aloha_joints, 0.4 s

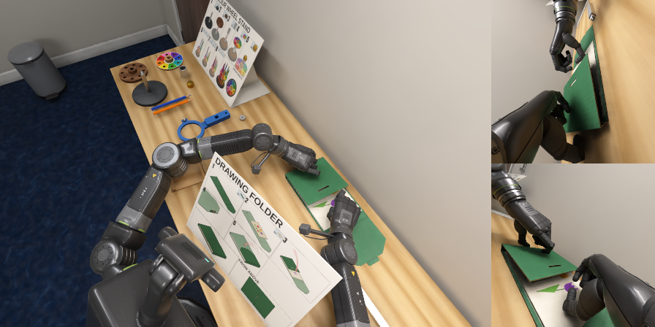R joints 142 37 -110 91 57 -23 67, 764 -70 20, 41 38 -83, 80 29 53, 6, tips 19 32 103, 18 62 108, 6 43 74, -10 40 66, -21 39 60. L joints 130 28 -91 61 119 -45 -60, 804 84 13, 53 -11 -84, -17 96 -23, 29, tips 15 -16 110, 16 -76 107, 6 -44 74, -10 -40 66, -21 -39 59. Torso joints 21. Base. Camera 296 -208 885, 34 43 -84, 76 -64 -2
[2.276, 0.488, -1.583, 1.071, 2.069, -0.785, -1.054, 0.30, 0.015, -0.016, 0.110, 0.016, -0.076, 0.107, 0.006, -0.044, 0.074, -0.010, -0.040, 0.066, -0.021, -0.039, 0.059, 2.473, 0.648, -1.927, 1.595, 0.988, -0.410, 1.173, 0.06, 0.019, 0.032, 0.103, 0.018, 0.062, 0.108, 0.006, 0.043, 0.074, -0.010, 0.040, 0.066, -0.021, 0.039, 0.060, 0.021, 0.000, 0.000, 0.000]

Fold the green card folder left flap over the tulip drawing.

[2.280, 0.463, -1.611, 1.083, 2.027, -0.778, -1.015, 0.30, 0.015, -0.016, 0.106, 0.015, -0.078, 0.107, 0.006, -0.044, 0.075, -0.010, -0.041, 0.066, -0.020, -0.039, 0.060, 2.433, 0.654, -1.903, 1.603, 0.910, -0.416, 1.217, 0.16, 0.019, 0.022, 0.107, 0.018, 0.063, 0.108, 0.006, 0.044, 0.074, -0.010, 0.040, 0.067, -0.021, 0.039, 0.059, 0.020, 0.000, 0.000, 0.000]
